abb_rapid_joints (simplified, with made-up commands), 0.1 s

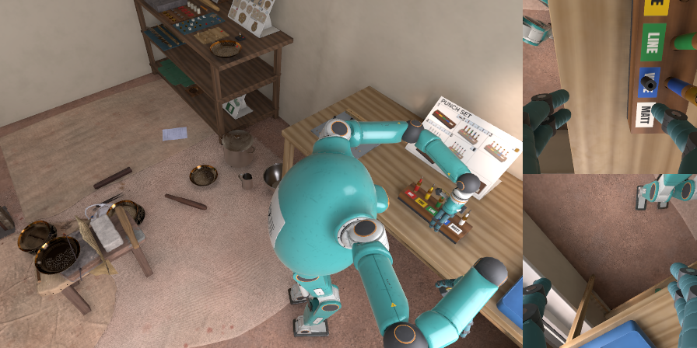R joints 121 120 -97 131 -71 93 124, 277 -403 239, 0 0 -100, 0 100 0, 126, tips 0 -75 146, 12 74 147, -12 74 147. L joints 93 28 -70 86 -95 91 105, 461 -20 111, 1 0 -100, 88 48 1, 90, tips 0 55 146, 12 -52 147, -12 -51 147. Torso joints 472. Base. Camera -325 -768 1306, 5 66 -75, 100 -8 0
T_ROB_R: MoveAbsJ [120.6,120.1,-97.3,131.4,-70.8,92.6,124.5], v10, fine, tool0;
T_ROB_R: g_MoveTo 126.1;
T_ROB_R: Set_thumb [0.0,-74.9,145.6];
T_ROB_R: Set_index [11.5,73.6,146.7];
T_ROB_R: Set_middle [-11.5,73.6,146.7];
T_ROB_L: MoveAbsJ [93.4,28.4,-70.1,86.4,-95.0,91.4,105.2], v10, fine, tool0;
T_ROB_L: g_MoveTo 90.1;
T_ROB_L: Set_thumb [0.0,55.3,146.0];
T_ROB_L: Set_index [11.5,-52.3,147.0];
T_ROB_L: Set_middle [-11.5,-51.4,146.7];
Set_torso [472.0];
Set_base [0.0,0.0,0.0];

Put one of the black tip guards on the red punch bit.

T_ROB_L: MoveAbsJ [94.4,28.5,-70.3,86.1,-94.4,92.4,98.6], v60, fine, tool0;
T_ROB_L: g_MoveTo 75.3;
T_ROB_L: Set_thumb [0.0,50.3,145.0];
T_ROB_L: Set_index [11.5,-41.3,143.0];
T_ROB_L: Set_middle [-11.5,-39.4,140.7];
